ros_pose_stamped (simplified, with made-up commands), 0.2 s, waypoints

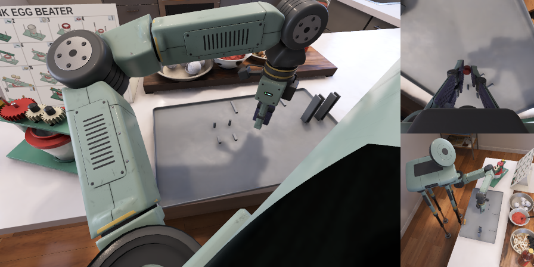R 367 -397 69, 0 -1 -100, -33 95 -1, 15. Base. Head -40 50. Camera 215 -49 423, 49 -41 -77, -64 -76 0
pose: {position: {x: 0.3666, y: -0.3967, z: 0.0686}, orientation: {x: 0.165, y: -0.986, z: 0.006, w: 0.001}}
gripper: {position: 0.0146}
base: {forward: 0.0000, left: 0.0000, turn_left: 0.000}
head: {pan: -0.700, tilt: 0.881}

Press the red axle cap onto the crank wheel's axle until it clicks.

pose: {position: {x: 0.4048, y: -0.3452, z: 0.0846}, orientation: {x: 0.165, y: -0.986, z: -0.002, w: -0.001}}
gripper: {position: 0.0000}
base: {forward: -0.0003, left: 0.0000, turn_left: 0.000}
head: {pan: -0.690, tilt: 0.879}
